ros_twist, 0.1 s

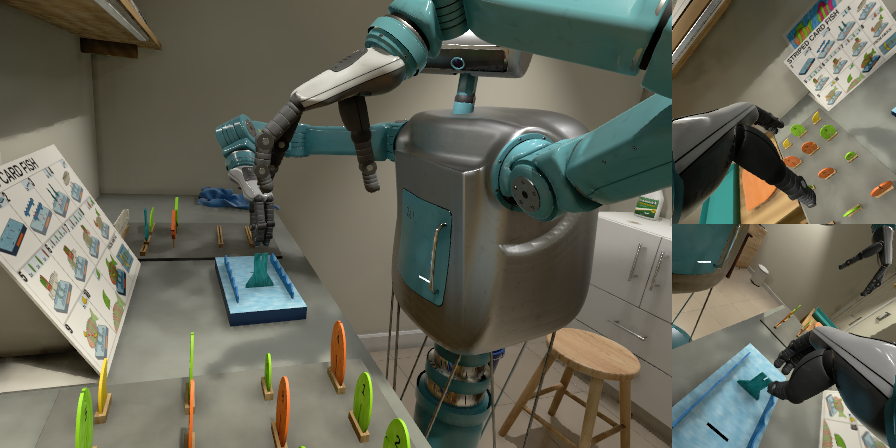R 464 -72 132, -3 12 -99, -16 98 12, 22, tips 15 28 125, 24 65 126, 6 65 126. L 450 289 317, 0 0 -100, -100 0 0, 96, tips 15 12 123, 21 -106 124, 4 -106 125. Base. Camera 572 720 399, -30 -91 -28, -95 29 9

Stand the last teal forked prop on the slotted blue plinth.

right_twist: {linear: {x: 0.047, y: -0.059, z: 0.007}, angular: {x: 0.66, y: -0.05, z: -0.09}}
right_gripper: {position: 0.022}
right_thumb: {thumb_x: 0.000, thumb_y: 0.000, thumb_z: 0.000}
right_index: {index_x: 0.000, index_y: 0.000, index_z: 0.000}
right_middle: {middle_x: 0.000, middle_y: 0.000, middle_z: 0.000}
left_twist: {linear: {x: 0.000, y: 0.000, z: 0.000}, angular: {x: 0.00, y: 0.00, z: 0.00}}
left_gripper: {position: 0.096}
left_thumb: {thumb_x: 0.000, thumb_y: 0.000, thumb_z: 0.000}
left_index: {index_x: 0.000, index_y: 0.000, index_z: 0.000}
left_middle: {middle_x: 0.000, middle_y: 0.000, middle_z: 0.000}
cmd_vel: {linear: {x: 0.000, y: 0.000}, angular: {z: 0.00}}
